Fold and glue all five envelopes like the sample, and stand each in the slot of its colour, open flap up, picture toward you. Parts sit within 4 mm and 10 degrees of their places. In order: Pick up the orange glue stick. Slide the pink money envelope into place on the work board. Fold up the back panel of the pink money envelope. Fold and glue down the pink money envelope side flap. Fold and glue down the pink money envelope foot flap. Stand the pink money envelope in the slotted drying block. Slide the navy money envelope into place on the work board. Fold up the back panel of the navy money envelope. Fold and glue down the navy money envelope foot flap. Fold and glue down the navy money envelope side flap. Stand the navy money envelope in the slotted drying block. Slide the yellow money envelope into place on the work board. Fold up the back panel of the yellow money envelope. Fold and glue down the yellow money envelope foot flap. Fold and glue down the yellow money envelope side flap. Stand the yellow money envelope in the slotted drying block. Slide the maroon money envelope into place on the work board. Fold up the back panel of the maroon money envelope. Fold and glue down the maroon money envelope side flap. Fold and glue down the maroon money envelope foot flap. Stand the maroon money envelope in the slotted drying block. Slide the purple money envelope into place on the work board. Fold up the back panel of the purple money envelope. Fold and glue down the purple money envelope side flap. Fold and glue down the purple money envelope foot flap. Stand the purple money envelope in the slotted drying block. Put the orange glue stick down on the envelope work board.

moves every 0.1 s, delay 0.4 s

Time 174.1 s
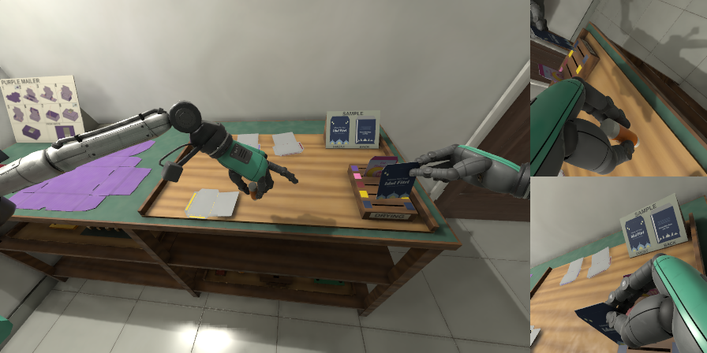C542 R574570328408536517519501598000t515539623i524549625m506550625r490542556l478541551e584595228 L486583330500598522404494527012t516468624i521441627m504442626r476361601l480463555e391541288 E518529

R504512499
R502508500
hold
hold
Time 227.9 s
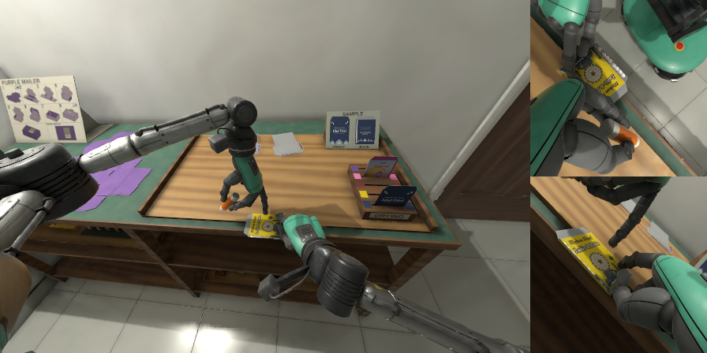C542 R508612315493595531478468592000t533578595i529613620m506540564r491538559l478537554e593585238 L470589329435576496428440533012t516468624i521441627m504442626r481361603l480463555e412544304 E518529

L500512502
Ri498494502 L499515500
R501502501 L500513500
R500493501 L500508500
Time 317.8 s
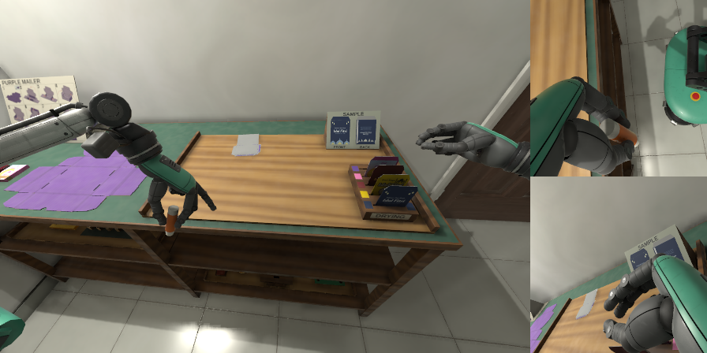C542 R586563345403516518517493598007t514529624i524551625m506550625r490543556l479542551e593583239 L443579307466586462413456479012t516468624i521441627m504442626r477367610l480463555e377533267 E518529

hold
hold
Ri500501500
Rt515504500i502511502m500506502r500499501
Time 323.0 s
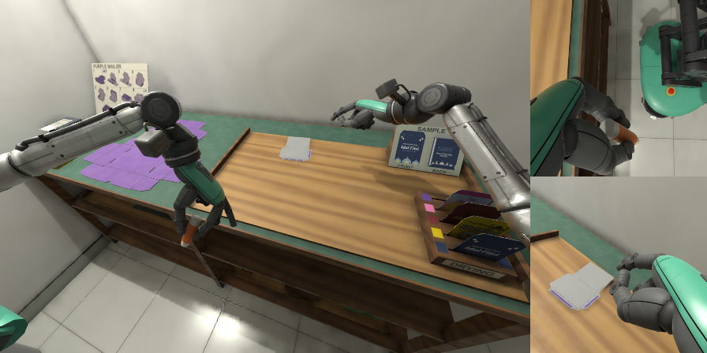C542 R549573372458589519493475597000t533578595i529610621m505540564r490537559l478538555e585568261 L457578301452579461416447495012t516468624i521441627m504442626r477367610l480463555e387540283 E518529

R469536520502499485500e467490515
R471534519502499486500e468484515
R482521512502500491500e479487509
hold
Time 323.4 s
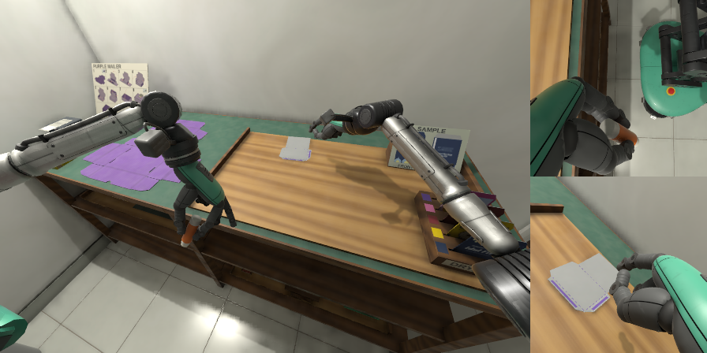C542 R536587381480596522485475596000t533578595i529610621m505540564r490537559l478538555e574565268 L457578301452579461416447495012t516468624i521441627m504442626r477367610l480463555e387540283 E518529

hold
R501501499
hold
R500503500
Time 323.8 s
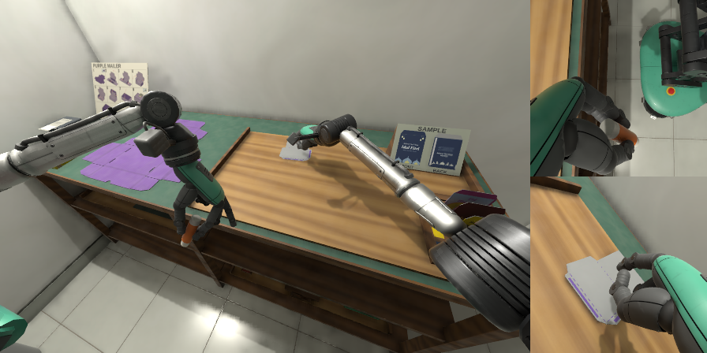C542 R527599388496597524480476595000t533578595i529610621m505540564r490537559l478538555e562560273 L457578301452579461416447495012t516468624i521441627m504442626r477367610l480463555e387540283 E518529

R500513499e502501499
R501524497e503501499
R502524498e503500499
R501519499e500499500
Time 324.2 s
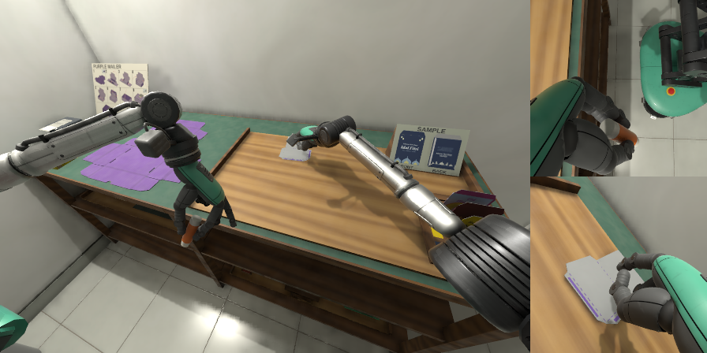C542 R527599388496597524481476595000t533578595i529610621m505540564r490537559l478538555e561560273 L457578301452579461416447495012t516468624i521441627m504442626r477367610l480463555e387540283 E518529

R500515499e498499501
R499510500e498499501
R500506500
R500504497499500500500
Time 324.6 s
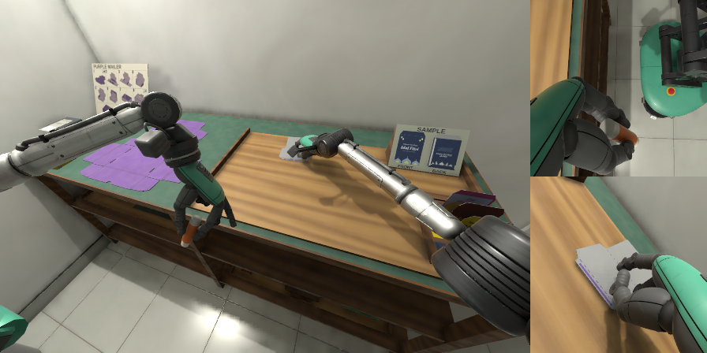C542 R527608387496597524481476595000t533578595i529610621m505540564r490537559l478538555e562560273 L457578302452579461416447495012t516468624i521441627m504442626r477367610l480463555e387540283 E518529

R502503483498500500500i500498501
R503503467i500497501
R505503458498500500500
R505502456497500500500i500493502
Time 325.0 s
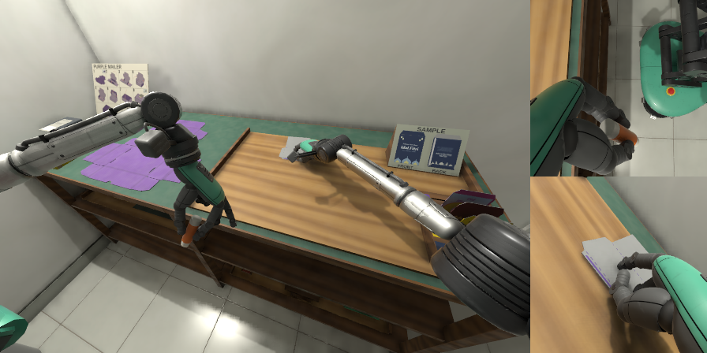C542 R527611388495597525481475595000t533578595i529612621m505540564r490537559l478538555e562560274 L457578302452579461416447495012t516468624i521441627m504442626r477367610l480463555e387540283 E518529

R504501457
R504502457497500499500i500492503
R505502457
R506502457497500500500
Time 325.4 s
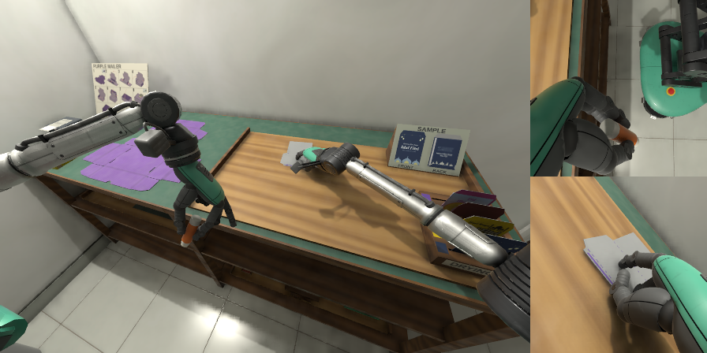C542 R529611375495597524481475595000t533578595i529615619m505540564r490537559l478538555e575566267 L457578301452579461416447495012t516468624i521441627m504442626r477367610l480463555e387540283 E518529

R505502458496500500500i499492503
R505502458i499492503
R505502457497499499500i499491503
R505502457497499499500i499490504
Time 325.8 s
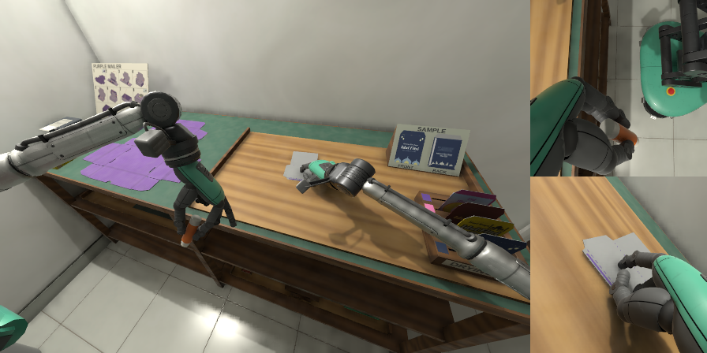C542 R530610357496597523481476595000t533578595i529614620m505540564r490537559l478538555e588571256 L457578301453579461416447495012t516468624i521441627m504442626r477367610l480463555e387540283 E518529

R505502457496500499500
R506502458i499490504
R505502458i499488504
R505502457497500499500
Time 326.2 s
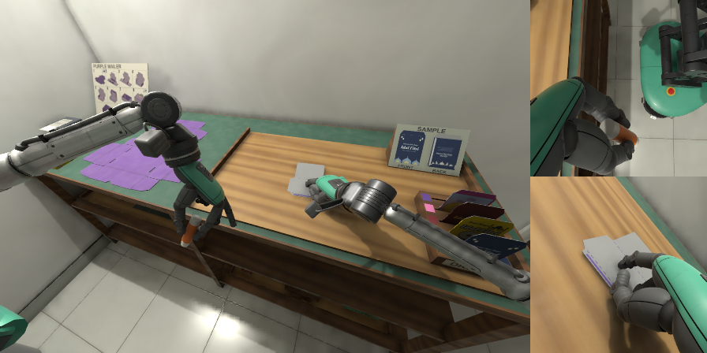C542 R532610340495598521481478596000t533578595i529613620m505540564r490537559l478538555e597574246 L457578301453579461416447495012t516468624i521441627m504442626r477367610l480463555e387540283 E518529

R506502457496500499500e516493475
R505503460i500489504e515491477
R503503474
R502503489
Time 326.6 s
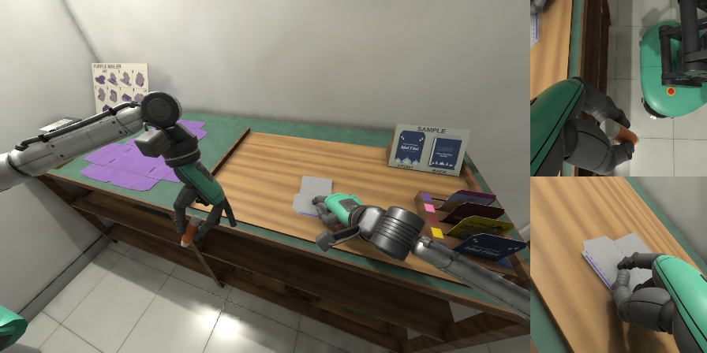C542 R534609323496598520481479596000t533578595i529611621m505540564r490537559l478538555e604574235 L457578301452579461416447495012t516468624i521441627m504442626r477367610l480463555e387540283 E518529

hold
hold
R500489500i499491503
R499477500
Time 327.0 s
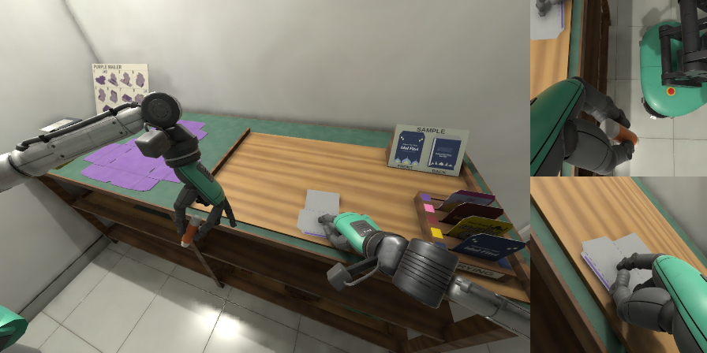C542 R535609310496598519481480596000t533578595i529610622m505540564r490537559l478538555e610572226 L457578302452579461416447495012t516468624i521441627m504442626r477367610l480463555e387540284 E518529

R499480501i499496501
Ri500505498
R500498500i500507497
Ri500507497
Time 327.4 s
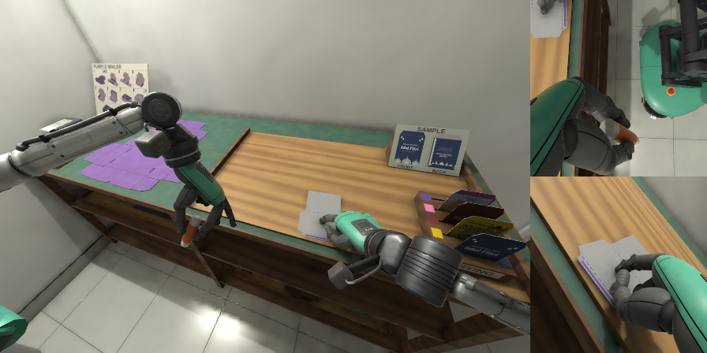C542 R535606310496598518481482596000t533578595i529603624m505540564r490537559l478538555e610571226 L457578302452579461416447495012t516468624i521441627m504442626r477367610l480463555e387540283 E518529

B499499499
B497496489
B492491472
B487485455
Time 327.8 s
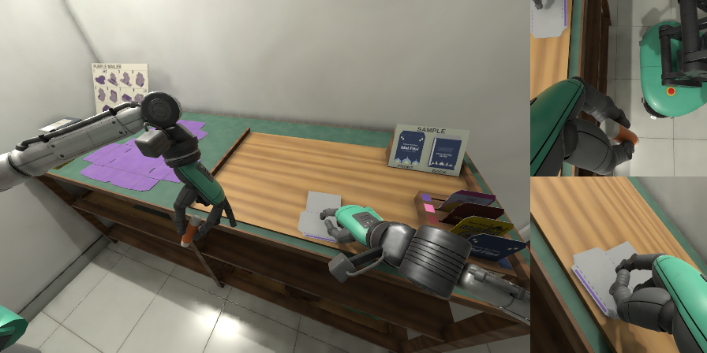C542 R535603310497598517481483597000t533578595i529607622m505540564r490537559l478538555e610570227 L457578302452579461416447495012t516468624i521441627m504442626r477367610l480463555e387540283 E518529

B483482446
R502499498 B484482446
B487485455
B492491472
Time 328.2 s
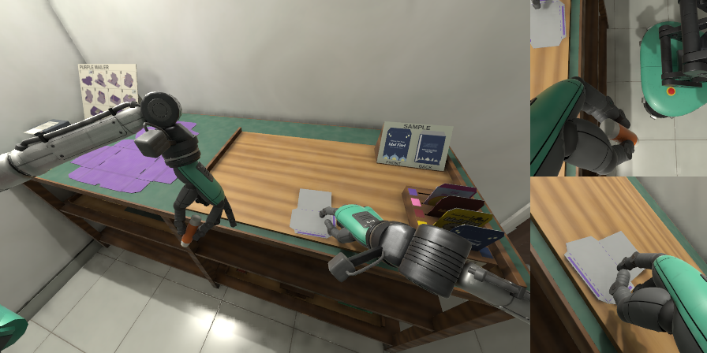C542 R535603310497599517481483597000t533578595i528609621m505540564r490537559l478538555e610570230 L457578301453579460415447495012t516468624i521441627m504442626r477367610l480463555e386540281 E518529

hold
hold
hold
hold
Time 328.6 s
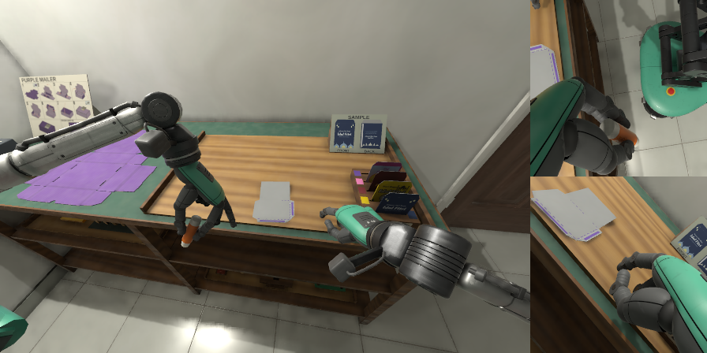C542 R535603310496598517481482597000t533578595i528609621m505540564r490537559l478538555e609570230 L457578302452579461416446495012t516468624i521441627m504442626r477367610l480463555e385540283 E518529

hold
hold
hold
hold
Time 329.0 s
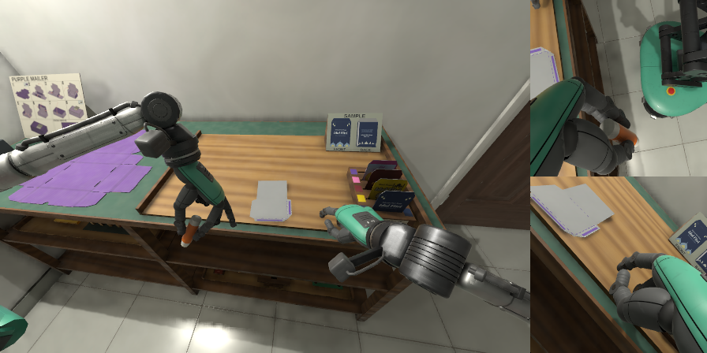C542 R535603310497599517481483597000t533578595i528609621m505540564r490537559l478538555e611570227 L457578301453579461416447495012t516468624i521441627m504442626r477367610l480463555e387540283 E518529

R504488489500498500500 L515501512504495496500
R508479479500496500500 L530503524509490493500
R507484483 L536504530511488491500
R503494494 L536504530511489491500
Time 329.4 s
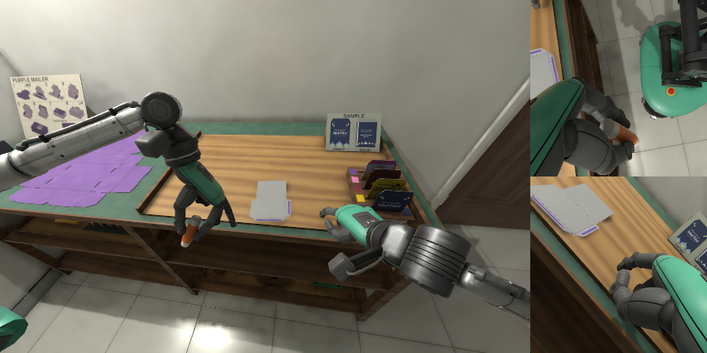C542 R535603310497598517481483597000t533578595i528609621m505540564r490537559l478538555e610570228 L457578302452579461416447495012t516468624i521441627m504442626r477367610l480463555e387540283 E518529

L536504531511489490500
L536504531511488490500
L536504530511488490500
L536504529512488490500
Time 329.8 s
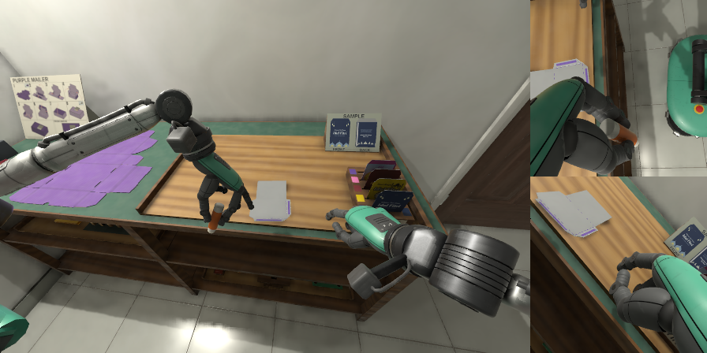C542 R537597304496598517477482596000t533578595i528609621m505540564r490537559l478538555e614566223 L469580312466587465413457478012t516468624i521441627m504442626r477367610l480463555e390542287 E518529

L536505529512488490500e515505511
L536505530511488491500e515505511
L537505530511488490500
L536506528511488490500
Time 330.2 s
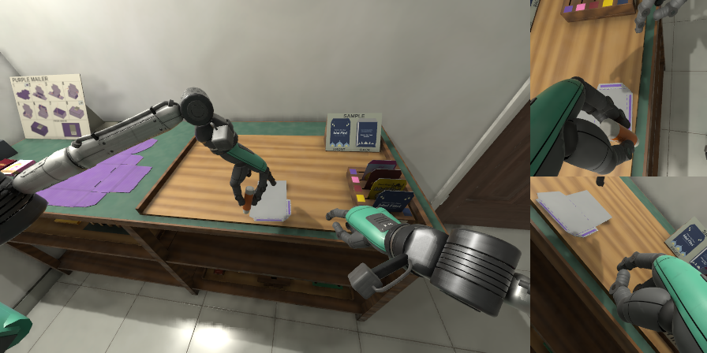C542 R537597304496598517477483596000t533578595i528609621m505540564r490537559l478538555e614566223 L485582325483595474413473458012t516468624i521441627m504442626r477367610l480463555e396545293 E518529

L530516523510490492500
L523524518508492494500
L513519510505495496500
L505507503
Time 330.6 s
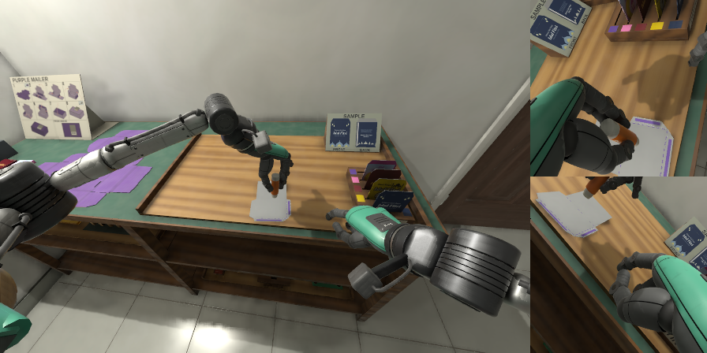C542 R537597304496598517477483596000t533578595i528609621m505540564r490537559l478538555e614566223 L501584338500599488420492441012t516468624i521441627m504442626r477367610l480463555e403548297 E518529

hold
hold
L499502499500493500500
L499505499500485500500
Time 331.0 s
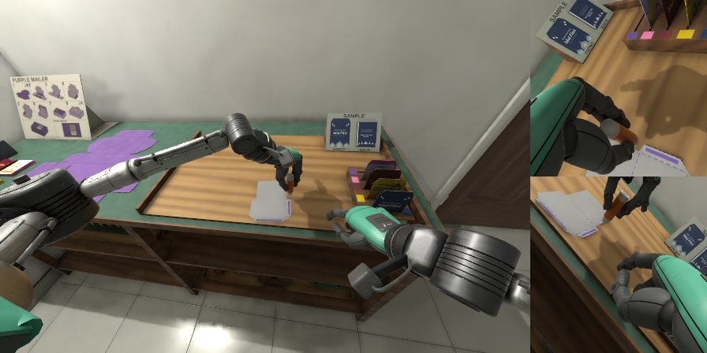C542 R537597304496599517477483596000t533578595i528609621m505540564r490537559l478538555e614566223 L509591344508600497426503433012t516468624i521441627m504442626r477367610l480463555e409553299 E518529

L499506498500481500500
L499505497500481500500
L499504497500481500500e506502503
L499504498500482500500
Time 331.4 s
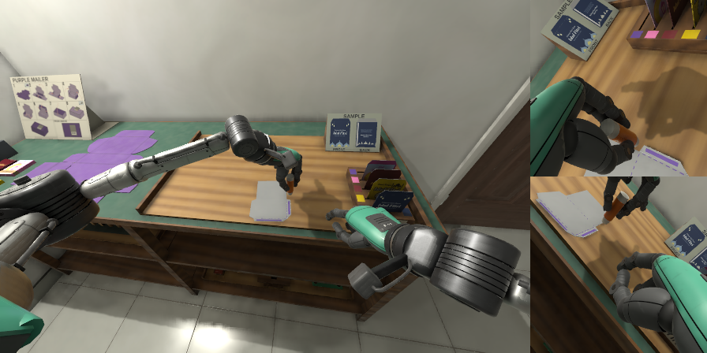C542 R537597304496598517477483596000t533578595i528609621m505540564r490537559l478538555e614566223 L509592344508600497431504428012t516468624i521441627m504442626r477367610l480463555e409554299 E518529

L499504498500482501500
L500505498500483501500
L500508498500489500500
L500511499
